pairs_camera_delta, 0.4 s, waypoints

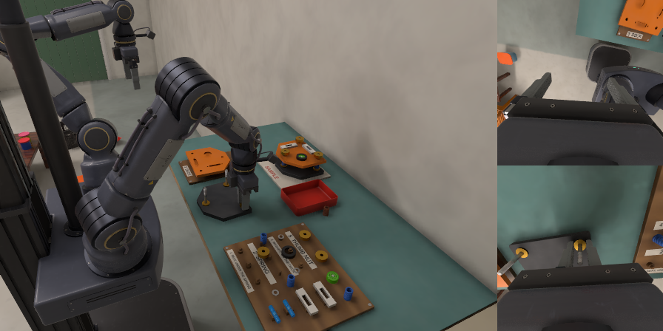R -16 112 1011, -2 84 54, 38 51 -77, 23. L -405 -296 1164, -2 84 54, 49 48 -73, 110. Base. Camera 663, 2 -84 -54

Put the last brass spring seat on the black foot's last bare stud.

R: position x=-1 y=+2 z=+1 rotation rx=+0.1 ry=+0.0 rz=-0.1 grip=+15 | L: position x=+0 y=+0 z=+0 | base forward=+0 left=+0 turn_left=+0.0
